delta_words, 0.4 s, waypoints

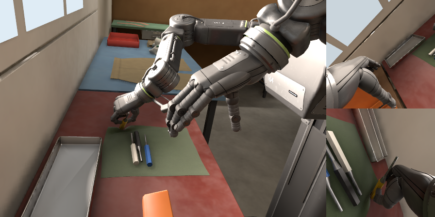R -87 380 681, -15 92 37, -92 1 -39, 4, tips 15 27 91, 15 48 92, 5 38 53, -8 36 47, -19 35 43. L 80 172 325, 0 100 0, 99 0 12, 81, tips 13 10 103, 18 -89 104, 3 -90 105, -11 -90 102, -24 -88 86. Base. Camera 425, 4 42 91, 99 -10 0

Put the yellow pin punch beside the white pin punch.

R right 21 down 24 near 48 tipaway 1 cw 13 close 4t501509496i501493496m500500500r500499500l501500500 L near 1 tipaway 0 B500500500
